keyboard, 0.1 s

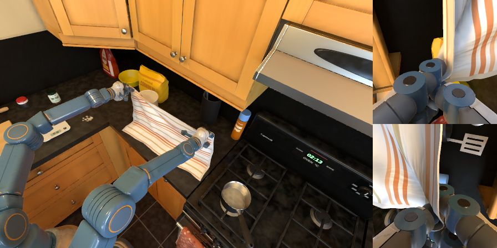R 150 655 538, 55 36 75, 21 -93 29, 0, tips 0 1 113, 23 -1 115, -23 -1 114. L -282 656 850, 54 27 79, -15 96 -22, 0, tips 0 -2 112, 24 4 113, -23 -1 116. Camera 1870, 6 74 67, 100 -8 0

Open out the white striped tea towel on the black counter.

R> a5 r2 s6 L> a5 r1 s6
